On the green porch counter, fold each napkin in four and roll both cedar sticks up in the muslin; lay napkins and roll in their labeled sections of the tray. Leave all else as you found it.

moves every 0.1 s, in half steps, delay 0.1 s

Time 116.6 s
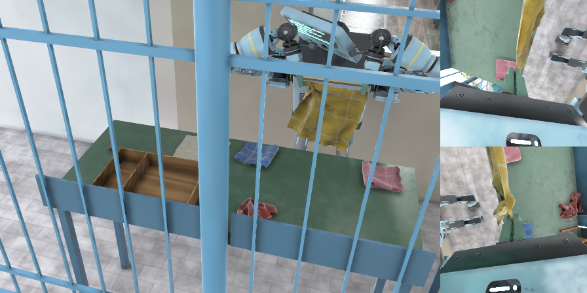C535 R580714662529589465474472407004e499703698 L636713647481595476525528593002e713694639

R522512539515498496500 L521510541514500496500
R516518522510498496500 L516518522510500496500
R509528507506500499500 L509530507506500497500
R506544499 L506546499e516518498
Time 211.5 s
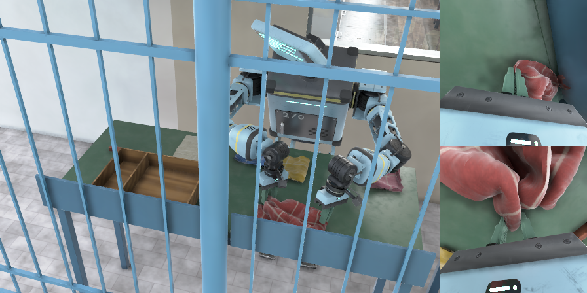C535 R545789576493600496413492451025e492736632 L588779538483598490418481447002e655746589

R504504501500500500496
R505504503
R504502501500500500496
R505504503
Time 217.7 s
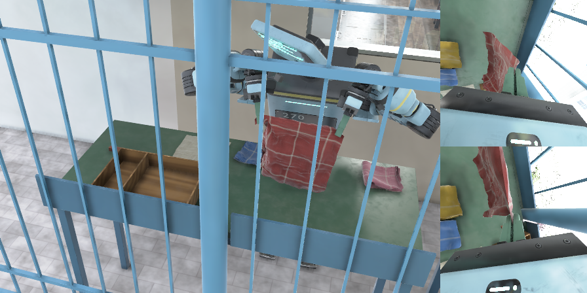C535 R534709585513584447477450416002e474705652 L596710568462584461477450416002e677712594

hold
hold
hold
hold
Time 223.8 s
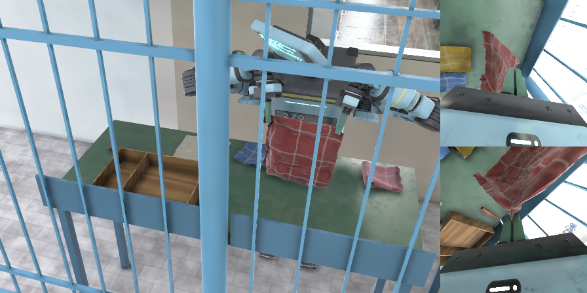C535 R541716596508585448573459444002e474705652 L599717579467585459476451416002e684708597

R496536488502500500500 L498536488
R496536486502500500500 L496536485502500500500
R493538483e494514501 L495536481
R493538479502500500500 L495538479502498500500
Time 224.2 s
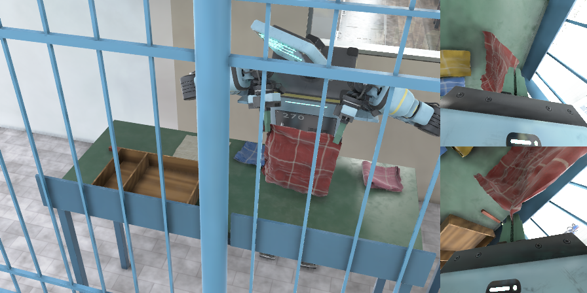C535 R540724593508586450572460444002e473710651 L598725576467586460476452416002e684712596

R492538475 L494538477
R492538475 L494538475502500500500
R492538473502502498500 L493538471
R491540471 L491538471e497516496
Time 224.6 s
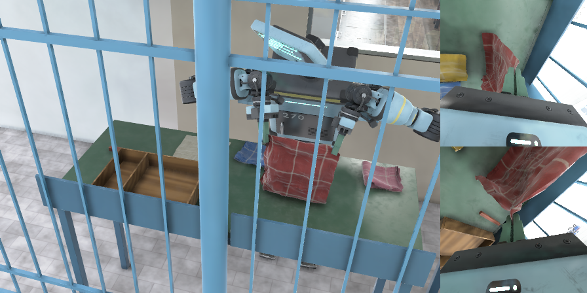C535 R538732588508586450572460443003e472714650 L597733571468587462476453415002e684717595

R489540467 L491540469e497516496
R489538467500502500500 L491540467500500500500e497516496
R488540465502502498500 L490540465502500500500
R488540463502502498500 L490540463
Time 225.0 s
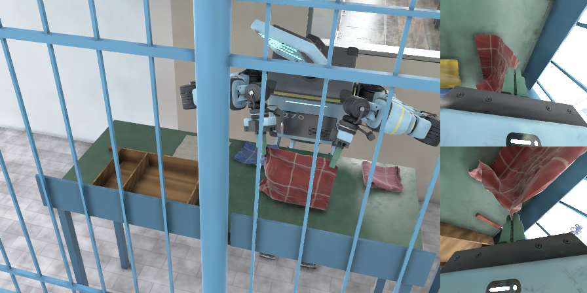C535 R536741581509587451570460441002e471719649 L595742564468587462476454415002e684721594

R488542463502504498500 L490540463
R488540465502506498500 L492540465
R490540465501508496500 L490540465500500500500
R488540465501510496500 L490540463
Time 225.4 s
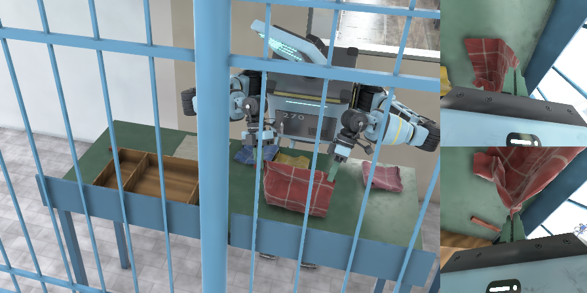C535 R534750573509587452567459438003e472724647 L593750556468587463476455414002e682726593

R488542465501510494500 L490540463
R488540465501510494500 L490538465502500500500
R490538465501510496500 L491538467
R489536467501510496500 L491536467
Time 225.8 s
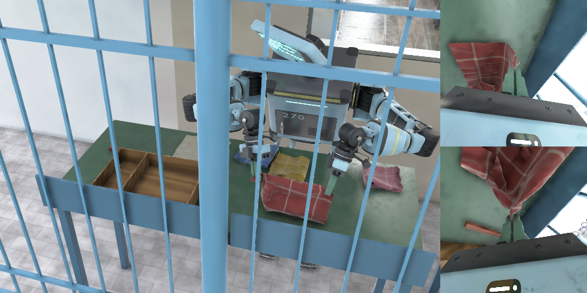C535 R532758565509588453561458433002e474729645 L590759549468588464476456414002e679730592

R489534467501508494500 L491536467
R489534469501510494500 L491532469
R491532469501510496500e511510490 L491532471e485506496
R491530471501510496500e509508493 L491530471
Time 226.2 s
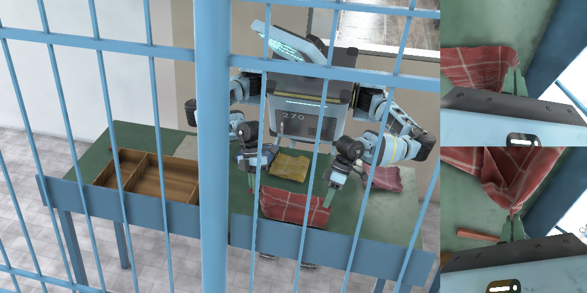C535 R530766558509588453554456428002e476733643 L588766542468588464476456414002e676734591

R491528471501510494500 L493526471
R492528473501512494500 L491528471
R492526473501510494500 L491526471
R490524475501510496500 L494526475
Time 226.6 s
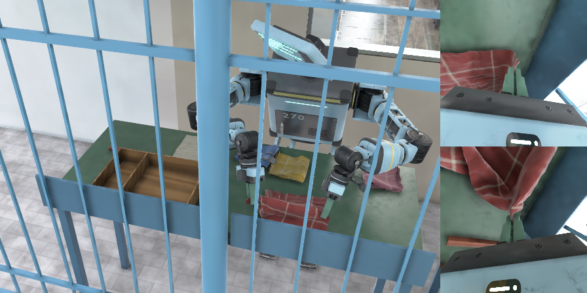C535 R528772552509588454546455424002e479736641 L587772535468588464476456414002e672736590

R492524475499510496500 L494524477
R492522475499510496500 L492522475
R492522475501508496500 L492522475
R493520479501508496500 L493520479
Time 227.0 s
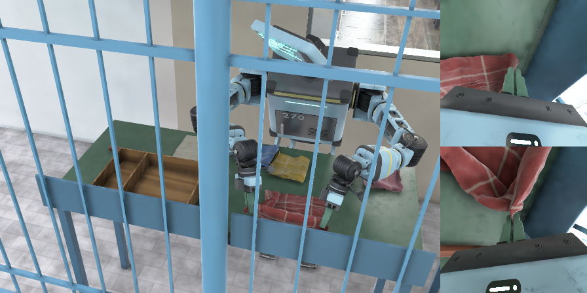C535 R526777546509588453539454420002e482739638 L585778530468588464476456414002e668739590

R496514486499506496500 L496512486
L499504494
hold
hold
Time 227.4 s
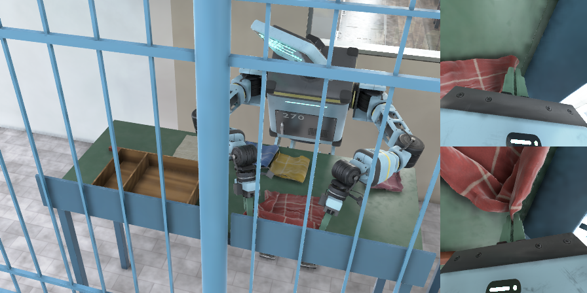C535 R526780544509588453536453419002e484740637 L584780527468588464476456414002e666740589

hold
R500512500
R500522502
R500524502
R498516502500500500520
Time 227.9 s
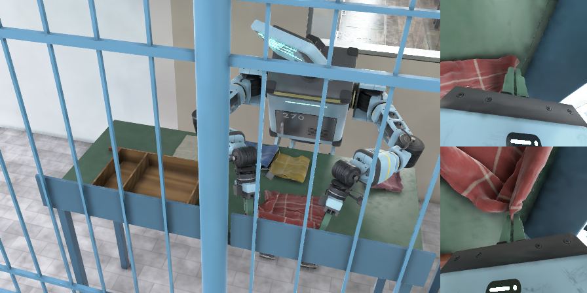C535 R526782544509588453536453419002e484741637 L584780527468588464476456414002e666740589

R497508507
R495496509500500500516
R494484511
R494474511500500500503
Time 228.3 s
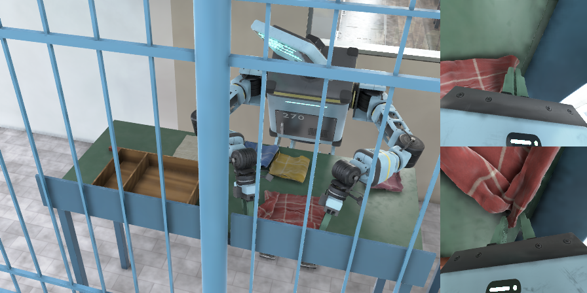C535 R525784545509588453536453419027e483742638 L585780527468588464476456414002e666740589

R498470512502496502500
R500472514507494505500
R502476514509492507500
R504478515511490506503
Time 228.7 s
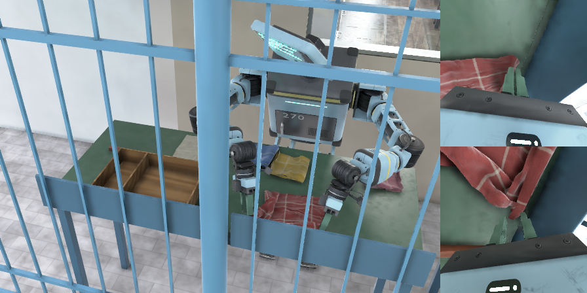C535 R524778548509589455538455419030e481739639 L585780527468588464476456414002e666740589

R502482516511488506500
R502482516511490506500
R502486516509492507500e505480495
R502488512507492507500e505480495
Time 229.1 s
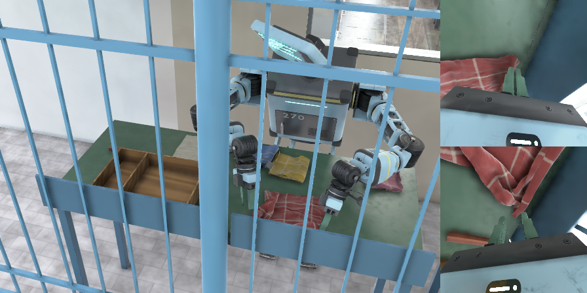C535 R525774551508593463547464419033e482736638 L585780527468588464476456414002e666740589

R501492508
hold
R500500500502500500500
hold
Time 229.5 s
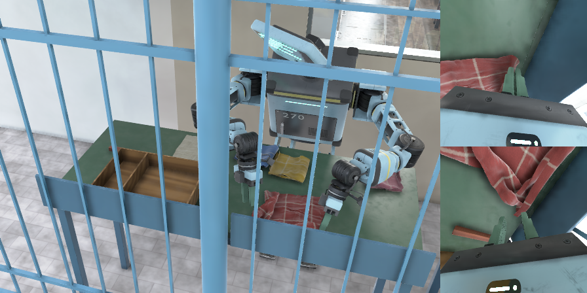C535 R525772553506594466551468420033e483733637 L585780527468588464476456414002e666740589

hold
R508498511503492504503
R514498524507482505505
R521500531509476507500
